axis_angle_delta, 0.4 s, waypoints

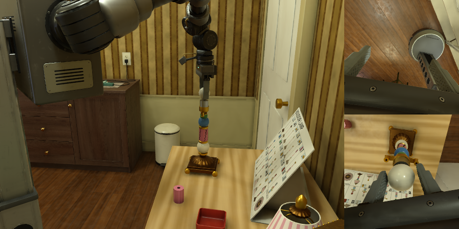R 590 -68 1084, 0 0 -100, 49 87 0, 54. L 332 477 1273, 0 0 -100, 0 -100 0, 110. Base. Camera -174 -912 1364, 56 77 -31, 81 -59 -1

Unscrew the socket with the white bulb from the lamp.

right position: 0.0 -0.1 0.0; rotation: 0.00 0.00 -1.00 54.3
left position: 0.0 0.0 0.0
base: 0.0 0.0 0.0
